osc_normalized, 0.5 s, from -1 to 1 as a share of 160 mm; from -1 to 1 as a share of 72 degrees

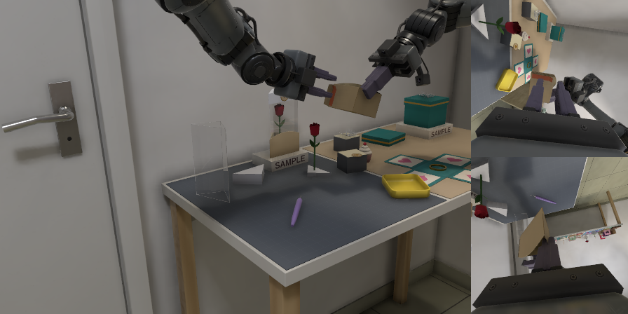R 303 -19 236, 3 82 -58, -100 5 2, 0. L 365 42 248, 0 -94 -34, 0 -34 94, 26. Base. Camera -328 713 408, 81 -50 -32, -54 -84 -5

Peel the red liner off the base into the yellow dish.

[0.000, 0.000, 0.000, 0.000, 0.000, 0.000, 1.00, 0.008, -0.101, -0.045, 0.000, 0.002, -0.007, 0.45, 0.000, 0.000, 0.000]
